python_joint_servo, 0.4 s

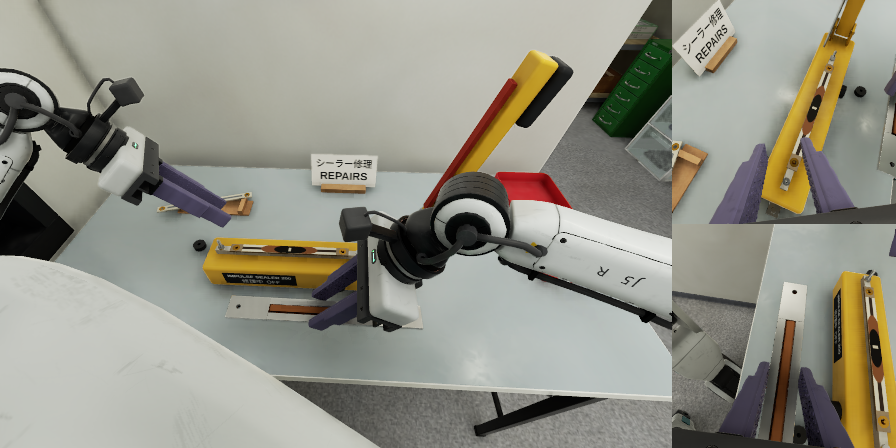R joints 80 11 -89 105 -86 60 -26, 296 150 118, -24 51 -83, 90 44 1, 35. L joints -25 53 50 124 -87 94 -20, 347 385 163, 39 -43 -81, -56 -81 16, 40. Torso joints 315. Base. Head 29 48. Camera 139 38 522, 58 32 -75, 48 -88 0
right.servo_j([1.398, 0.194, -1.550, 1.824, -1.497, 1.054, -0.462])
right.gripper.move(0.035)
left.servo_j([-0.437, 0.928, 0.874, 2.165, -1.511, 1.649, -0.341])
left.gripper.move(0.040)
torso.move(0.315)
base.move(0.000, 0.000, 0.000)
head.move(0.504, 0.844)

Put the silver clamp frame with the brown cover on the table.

right.servo_j([1.274, 0.203, -1.651, 1.777, -1.604, 0.966, -0.530])
right.gripper.move(0.000)
left.servo_j([-0.403, 0.933, 0.817, 2.123, -1.435, 1.657, -0.638])
head.move(0.503, 0.844)
